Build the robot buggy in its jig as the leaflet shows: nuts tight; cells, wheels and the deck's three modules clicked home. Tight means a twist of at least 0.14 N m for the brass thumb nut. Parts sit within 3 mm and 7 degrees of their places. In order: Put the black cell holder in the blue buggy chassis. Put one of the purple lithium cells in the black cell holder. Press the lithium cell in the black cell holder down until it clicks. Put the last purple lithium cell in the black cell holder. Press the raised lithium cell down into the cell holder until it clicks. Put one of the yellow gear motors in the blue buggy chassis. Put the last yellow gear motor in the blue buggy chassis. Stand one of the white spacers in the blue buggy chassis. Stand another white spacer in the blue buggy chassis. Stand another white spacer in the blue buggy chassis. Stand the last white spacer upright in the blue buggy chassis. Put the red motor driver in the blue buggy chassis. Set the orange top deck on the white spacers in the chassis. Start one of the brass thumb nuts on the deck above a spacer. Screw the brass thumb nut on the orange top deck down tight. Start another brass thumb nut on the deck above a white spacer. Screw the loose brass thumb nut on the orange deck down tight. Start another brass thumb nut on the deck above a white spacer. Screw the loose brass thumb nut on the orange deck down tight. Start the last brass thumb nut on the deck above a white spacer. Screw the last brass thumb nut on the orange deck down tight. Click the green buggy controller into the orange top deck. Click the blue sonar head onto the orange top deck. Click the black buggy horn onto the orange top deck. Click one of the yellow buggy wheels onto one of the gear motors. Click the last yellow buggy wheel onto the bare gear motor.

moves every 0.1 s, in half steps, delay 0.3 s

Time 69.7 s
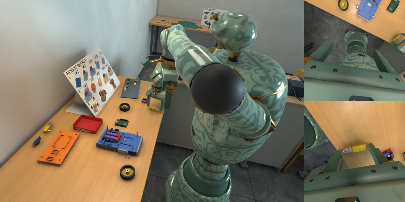C535 R520677482500600500409500541076e552612546 L520598395500600500501500600110e532542323

R502500499500500500460
R502500499500500500460
R502500499500500500460
R500498500500500500490
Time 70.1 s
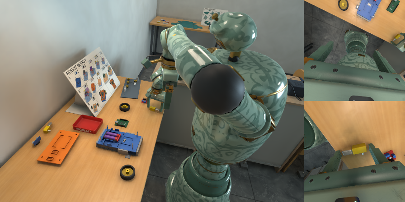C535 R520678482500600500409500541076e552612546 L520598395500600500501500600110e532542323

R500498500500500500490
R500498500500500500490
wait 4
R500492500
R499482498
R488468483
R472454466500498500500
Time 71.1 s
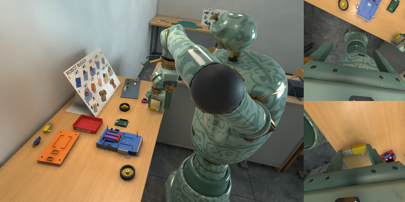C535 R520678482500600500409500541064e552612546 L520598395500600500501500600110e532542323

R449450437499494498500
R431454414499492498500
R420460399500490500500
R418464396499490503500
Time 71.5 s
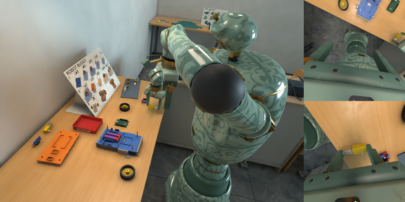C535 R514670475500600500408500540064e544612541 L520598395500600500501500600110e532542323

R416472395499490503500
R416478395499490503500
R414486395498490501500
R414492395498490501500
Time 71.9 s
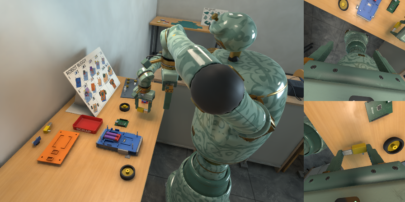C535 R497662453501600500406501533064e523611521 L520598395500600500501500600110e532542323

R417504398499490503500
R423514407500490504500
R444522430499492503500
R465524459499496503500
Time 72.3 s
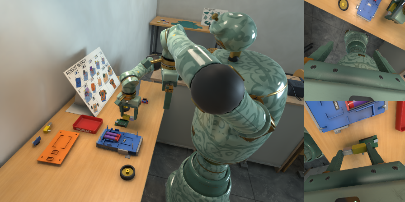C535 R479660432502600500403502526064e512608496 L520598395500600500501500600110e532542323

R484518483499498503500
hold
hold
hold
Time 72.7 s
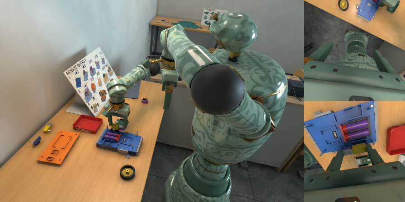C535 R471665421501600500402501522064e510609482 L520598395500600500501500600110e532542323

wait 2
R498500501
R496502502502498499500
R499502498514498496500
R501502497525498492500
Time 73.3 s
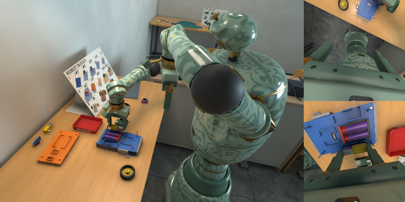C535 R471665421500600500402500522064e510609482 L520598395500600500501500600110e532542323

R502502495530500489500
R502502495530500489500
R501500497524500494500
R500500500
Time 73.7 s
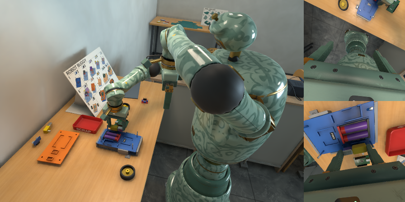C535 R470666421505599511402502521064e509605472 L520598395500600500501500600110e532542323

R498502501
R495502498496500502500
R496502495490500502500
R497504499481500506500
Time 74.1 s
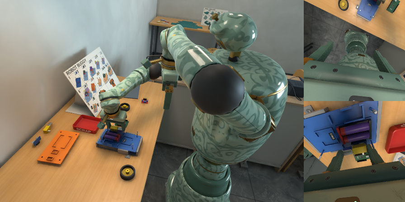C535 R470666420508597524402503522064e510603464 L520598395500600500501500600110e532542323

R499506503475500508500
R500506504476500510500
R500506504480500509500
R500506504482500508500
